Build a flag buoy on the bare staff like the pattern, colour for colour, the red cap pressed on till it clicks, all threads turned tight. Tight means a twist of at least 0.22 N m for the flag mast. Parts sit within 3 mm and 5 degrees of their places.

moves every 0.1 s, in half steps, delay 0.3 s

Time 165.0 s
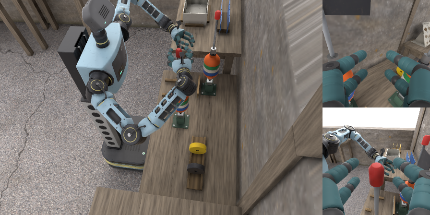C556 R508717468489512599599500511056t519463631i519536631m481538631r481461631e456746378 L524767535563518425425489434030t519523631i519477631m481477631r481523631e430726613

R504486433e491486490
R501490463e497488495
hold
hold
hold
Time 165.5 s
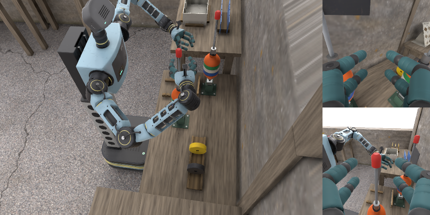C556 R511713447489512599599500511059t519462631i519538631m481538631r481462631e452744374 L524767535563518425425489434030t519523631i519477631m481477631r481523631e430726613

hold
hold
R498500500
hold
hold
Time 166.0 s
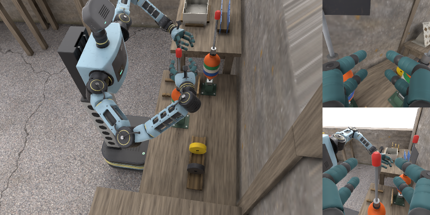C556 R511713445489512599599500511059t519462631i519538631m481538631r481462631e452743374 L524767535564518425425489434030t519523631i519477631m481477631r481523631e430725613

hold
hold
hold
hold
hold
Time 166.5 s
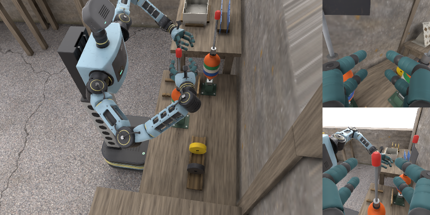C556 R511713445489512599599500511059t519462631i519538631m481538631r481462631e452743374 L524767535563518425425489434030t519523631i519477631m481477631r481523631e430726613

done
